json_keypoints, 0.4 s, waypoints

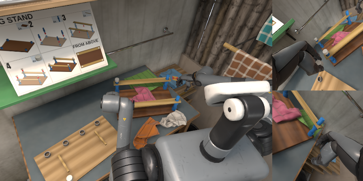R 666 -288 876, 0 0 -100, 90 43 0, 46, tips 17 16 123, 26 78 124, 6 78 124, -15 78 121. L 486 207 991, 14 -3 -99, -98 15 -15, 18, tips 17 -19 124, 24 -53 125, 6 -55 125, -13 -48 121. Base. Camera -116 284 1730, 67 -20 -71, -23 -97 7
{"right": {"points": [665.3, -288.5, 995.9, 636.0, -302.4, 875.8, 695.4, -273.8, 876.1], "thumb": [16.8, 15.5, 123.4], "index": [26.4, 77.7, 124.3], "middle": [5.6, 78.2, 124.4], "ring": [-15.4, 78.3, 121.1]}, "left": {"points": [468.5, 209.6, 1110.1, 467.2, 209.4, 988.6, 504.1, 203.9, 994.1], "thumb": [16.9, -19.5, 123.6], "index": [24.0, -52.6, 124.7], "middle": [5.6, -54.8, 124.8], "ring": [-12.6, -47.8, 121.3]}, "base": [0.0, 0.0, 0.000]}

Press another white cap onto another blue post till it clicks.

{"right": {"points": [665.3, -288.5, 996.1, 636.1, -302.3, 875.9, 695.3, -273.8, 876.2], "thumb": [16.9, 15.6, 123.4], "index": [26.3, 78.2, 124.3], "middle": [5.6, 78.6, 124.4], "ring": [-15.5, 78.6, 121.1]}, "left": {"points": [502.1, 147.4, 1110.1, 508.0, 145.9, 989.7, 529.9, 141.0, 993.0], "thumb": [18.9, -44.4, 117.6], "index": [23.0, -40.5, 119.9], "middle": [5.6, -42.5, 118.3], "ring": [-12.9, -47.7, 121.3]}, "base": [0.0, 0.1, 0.000]}
